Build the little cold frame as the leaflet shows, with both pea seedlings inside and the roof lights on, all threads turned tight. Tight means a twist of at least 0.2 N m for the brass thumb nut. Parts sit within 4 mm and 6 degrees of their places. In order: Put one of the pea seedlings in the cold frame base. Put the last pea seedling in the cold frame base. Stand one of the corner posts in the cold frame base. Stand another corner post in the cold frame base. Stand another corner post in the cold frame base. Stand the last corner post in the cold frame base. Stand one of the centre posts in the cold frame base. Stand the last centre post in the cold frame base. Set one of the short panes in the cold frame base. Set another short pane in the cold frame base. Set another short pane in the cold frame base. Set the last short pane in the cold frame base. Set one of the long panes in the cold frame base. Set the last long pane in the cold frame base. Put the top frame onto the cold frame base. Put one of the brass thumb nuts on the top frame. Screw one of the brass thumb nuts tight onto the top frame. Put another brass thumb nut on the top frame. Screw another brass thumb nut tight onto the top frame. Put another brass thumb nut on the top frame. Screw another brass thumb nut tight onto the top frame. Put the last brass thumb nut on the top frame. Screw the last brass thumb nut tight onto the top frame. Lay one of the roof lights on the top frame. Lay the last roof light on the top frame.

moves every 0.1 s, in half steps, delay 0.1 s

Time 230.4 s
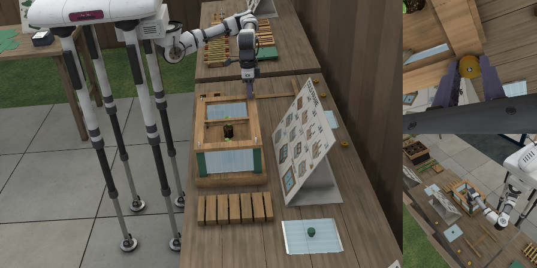C534 R522720629501600499535500594026e525676719

R498500501502620499500e496480502
R498500501504620498500
R498500501504610498500
R499500503502570499500
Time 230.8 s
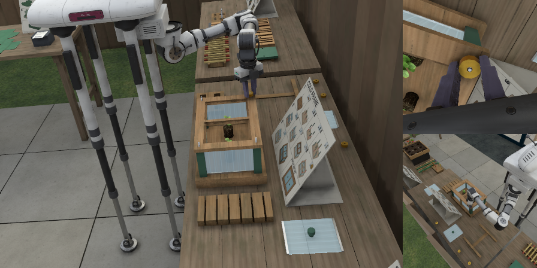C534 R522720629500600500594500533026e525676718

hold
R499500503500504500500
hold
hold
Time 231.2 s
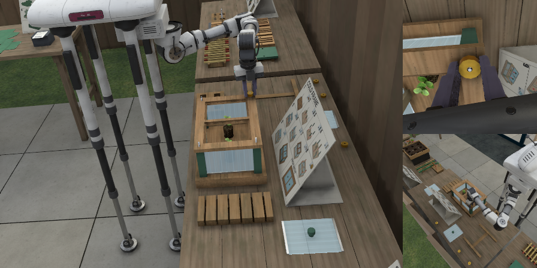C534 R522720629500600500599500512026e525677718

R499500503502494499511
R499500503500480500500
R499500503500442500500
R498500501500402500500
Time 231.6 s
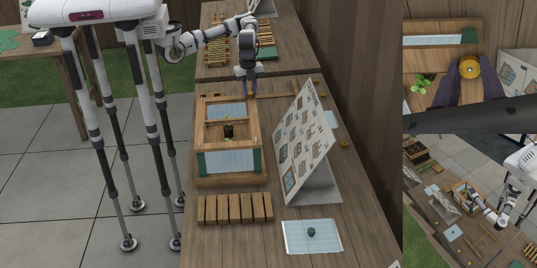C534 R522720629500600500595500531026e525675719

R498500501498382501500
R501500502498378501500
R501500502499380503500
R500500500499382503500
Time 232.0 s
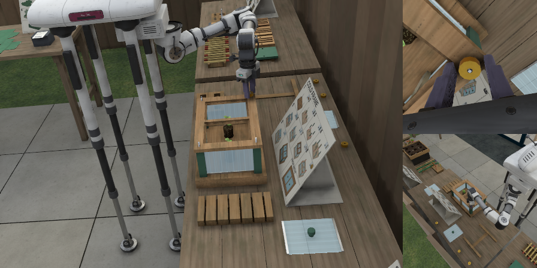C534 R522720630500600500527500596037e524669720

R499500498498380501500
R500500500498380501500
R500500500498382501500
R500500500498382501500
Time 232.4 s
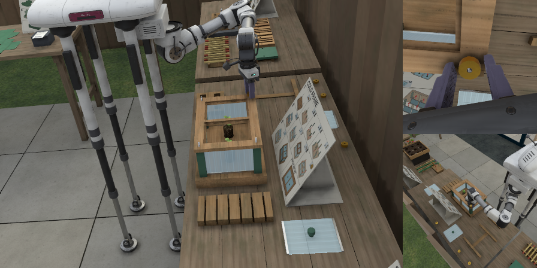C534 R522720630501600500452500588037e522662720

R500500500498380501500
R500500500498380501500e491472500
R500500500498380501500e498496501
R500500500498380501500
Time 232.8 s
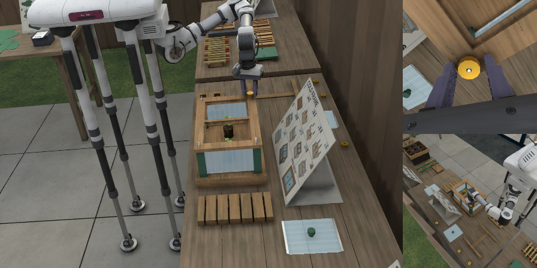C534 R522720630501600500400501508037e520657720

R500500500498380501500e503508501
R500498500498380501500
R500500500498382501500e500500500
R500500500498382501500e501504502
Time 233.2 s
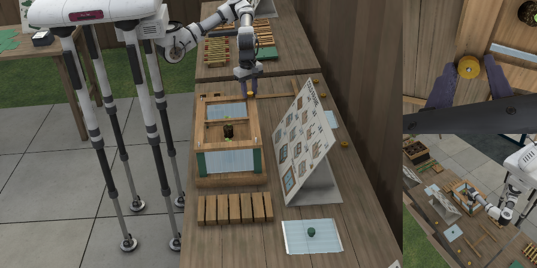C534 R522720630500600500431500428037e520656720

R500500500498380501500e499498498
R500500500498380501500e502504499
R500500500498380501500e499498498
R500500500498390501500e503510501
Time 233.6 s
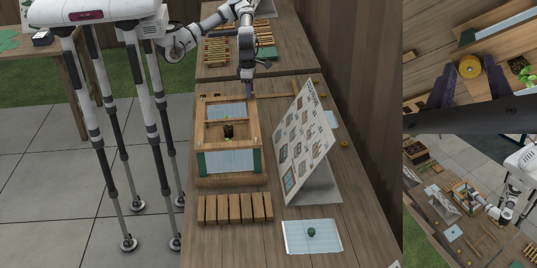C534 R522720630500600500501500400037e520657720

R500500500500430500500e506518499
R500500500500474500500
hold
hold
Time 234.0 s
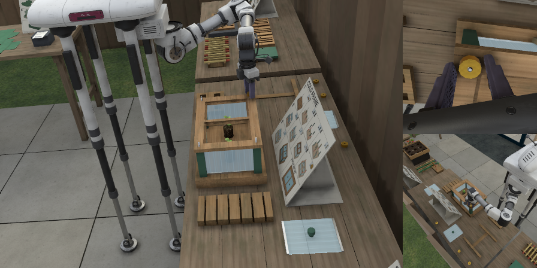C534 R522720630501600500532500405037e521659720

R500500500500506500463
R500500500500518500500
R500500500500558500500
R500500500502596499500
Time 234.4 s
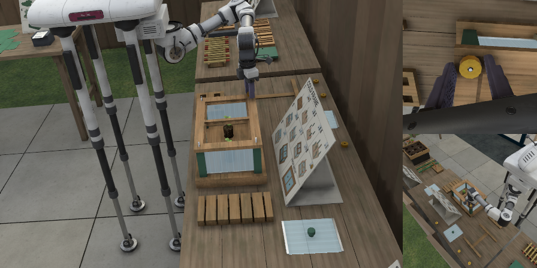C534 R522720630500600499513499401026e521661720

R500500500502616499500
R500500500502620499500
R500500500502620499500
R500500500502618499500e510536493
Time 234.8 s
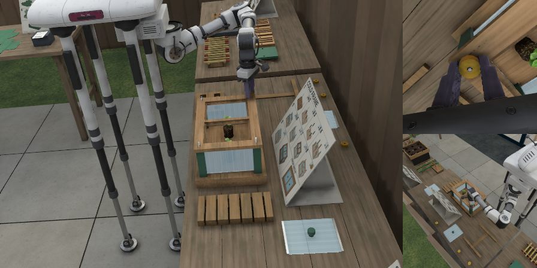C534 R522720630500600500433500426025e523667720

R500500500501618497500
R500500500501620497500
R500500500501620497500
R500500500501620497500
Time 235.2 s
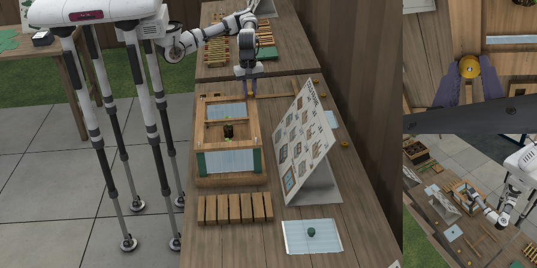C534 R522720630500600499401500516025e525674719

R500500500501620497500e500498496
R500500500503620496500
R500500500501620497500
R500498500502620499500e503512496
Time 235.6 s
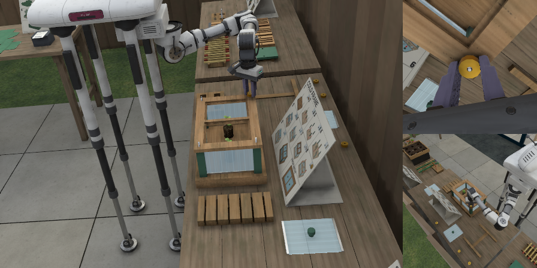C534 R522720630500600500441500580025e525676719

R497500499502620499500e498486501
R498498501502620499500
R498498501502620499500
R498498501502618499500e501504497
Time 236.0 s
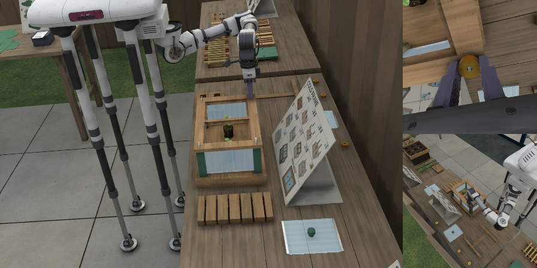C534 R522720629500600500525500597025e525676719

R498498501501618497500e496482502
R498498501503620496500
R498498501504620498500
R498498501502612499500
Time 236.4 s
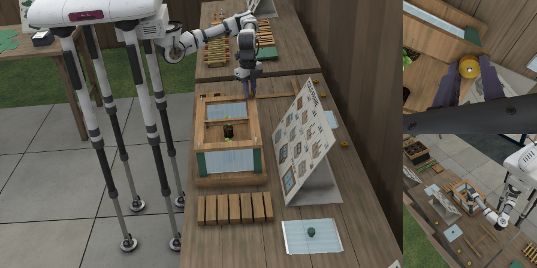C534 R522720629500600500590500543025e525676718

R499498503502570499500
R499498503502526499500
hold
hold
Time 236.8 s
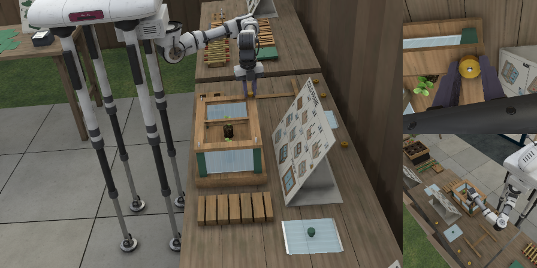C534 R522720629500600500599500512025e526678718

R499498503502494499512
R499498503500480500500
R499498503500442500500
R500498500500402500500
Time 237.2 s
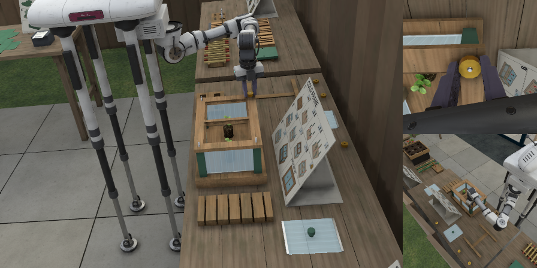C534 R522720630500600499595500531037e525677719

R500500500500384500500
R500502500498380501500
R500500500498380501500
R500500500499380503500
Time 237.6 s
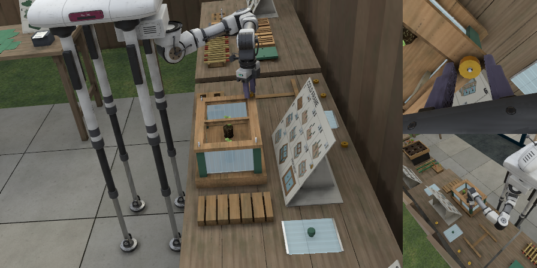C534 R522720630501600500537500593037e524671719

R500500500499382503500
R500500500498382501500
R500500500498380501500
R500500500498380501500
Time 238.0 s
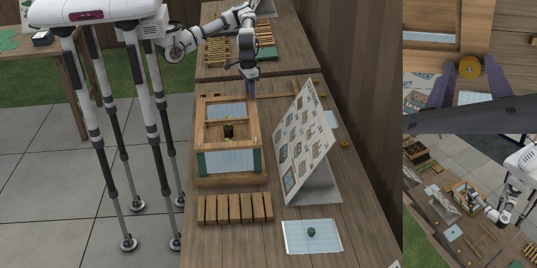C534 R522720630500600500452500588037e523664720

R500500500498380501500
R500500500498382501500
R500500500498382501500
R500500500498380501500e497492499
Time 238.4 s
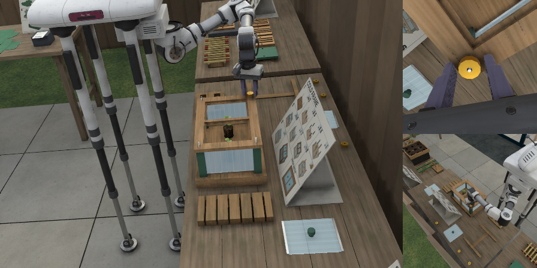C534 R522720630501600500402500519037e520656720

R500500500498380501500
R500500500498382501500e503510501
R500500500498380501500e502506499
R500500500498380501500e503508501
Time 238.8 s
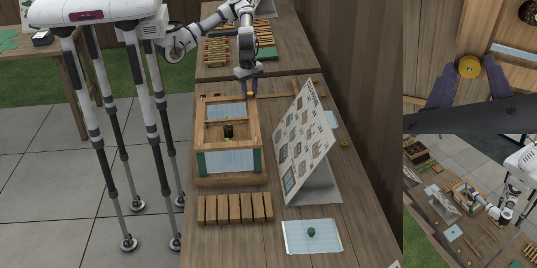C534 R522720629500600500431500428037e520657720

R500500500498380501500e501502502
R500500500498382501500
R500500500498382501500e500500500
R500500500500388500500e502504499
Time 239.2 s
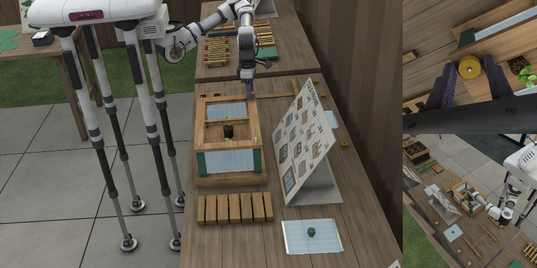C534 R522720630501600500500500400037e520656720

R500500500501430502500
R500500500500474500500
hold
R500500500500500500500
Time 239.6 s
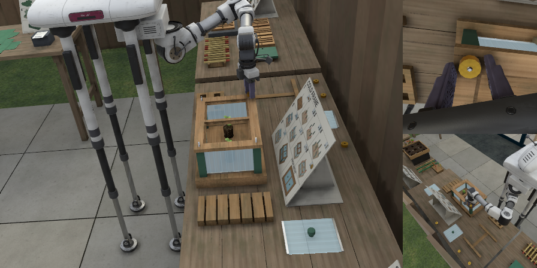C534 R522720630501600500532500405037e520656720

R500500500500502500463
R500500500500506500500
R500500500500518500500
R500500500500556500500
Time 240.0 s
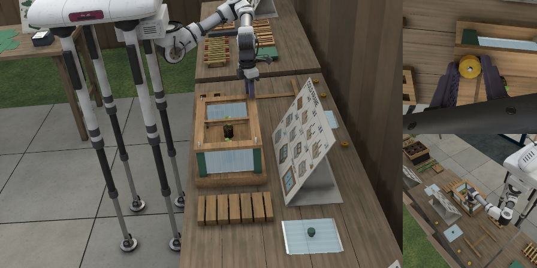C534 R522720629501600500526500403026e520657720

R500500500502596499500
R500500500502616499500
R500498500502620499500
R500498500502620499500
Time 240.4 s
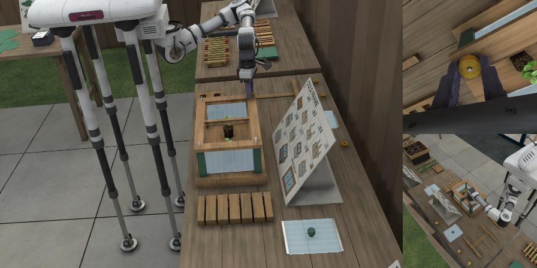C534 R522720630500600500450500413026e522663720

R500498500502620499500e511538499
R500498500502620499500
R500498500502620499500
R500498500501620497500
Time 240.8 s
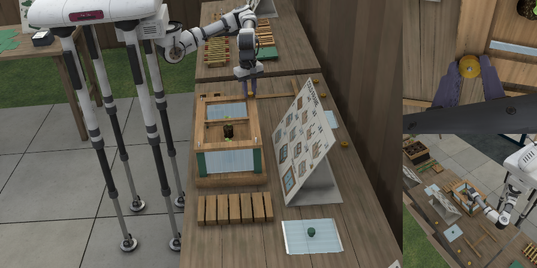C534 R522720630500600500401500484026e524671719

R499498498501618497500
R499498498502618499500
R499498498502620499500
R499498498500620500500e499496503
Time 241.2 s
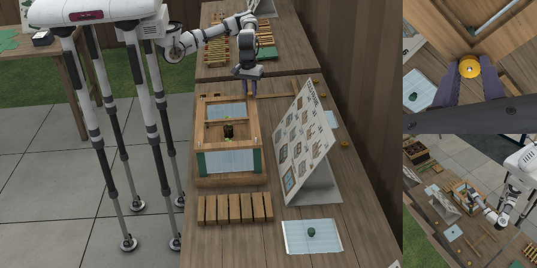C534 R522720630501600500424500566026e525676718

R497498499500620500500
R497498499502620499500
R498498501502620499500e500502500
R498498501502620499500e497488504
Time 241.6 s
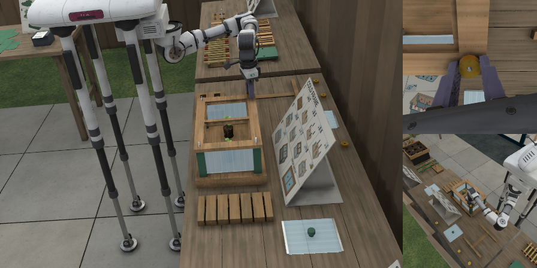C534 R522721630501600500503500600026e525676719

R498498501502620499500
R498498501502620499500
R498498501502620499500e499494498
R498498501502620499500e497484504
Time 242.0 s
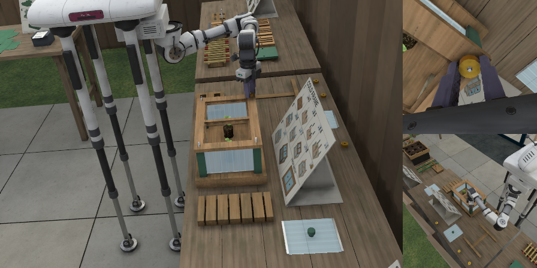C534 R522721629500600499585500552026e525676719

R498498501502612499500
R499498503502570499500
R499498503502526499500
hold
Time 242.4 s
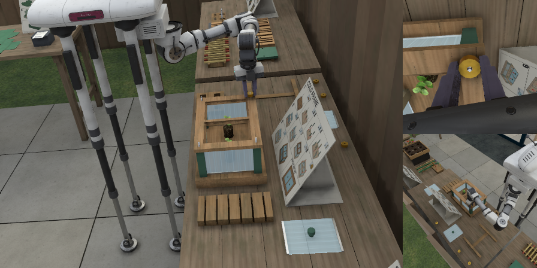C534 R522721629500600500599500512026e525676719

hold
R499498503500494500511
R499498503500480500500
R499498503500440500500
